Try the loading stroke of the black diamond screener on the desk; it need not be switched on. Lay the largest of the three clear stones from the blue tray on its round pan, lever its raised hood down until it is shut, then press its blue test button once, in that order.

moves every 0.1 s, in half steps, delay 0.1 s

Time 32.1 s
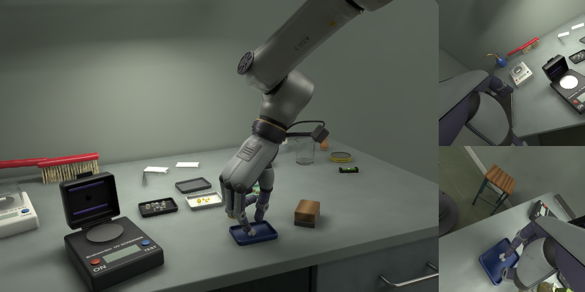C516 R508583407503599515422511439003t517533637i524569638m505536599r489531588 L423526347500600501555501416106t517512636i528385637m505384638r482384634

R509500502
R512500501
R512500501
R510500500
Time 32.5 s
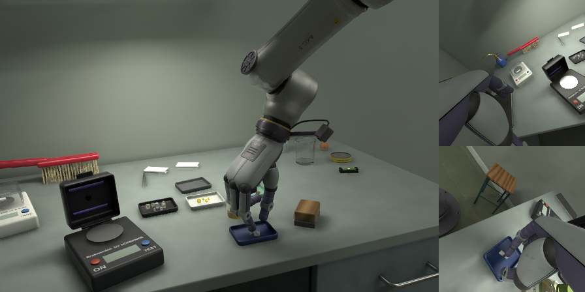C516 R510583407503599515422512439003t517533637i524569638m505536599r489531588 L423526347500600501555501416106t517512636i528385637m505384638r482384634

R510500500
hold
R503498500
R498490496
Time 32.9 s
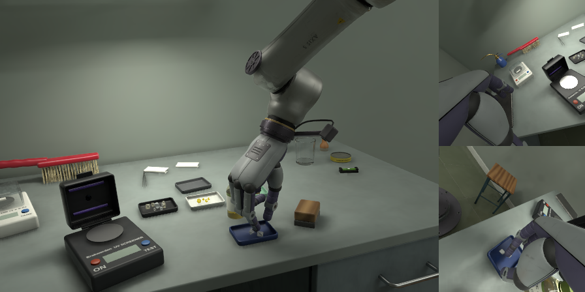C516 R512583407503599515422512439003t517533637i524569638m506536599r489531588 L423526347500600501555501416106t517512636i528385637m505384638r482384634

R496484495
R495488496
hold
hold
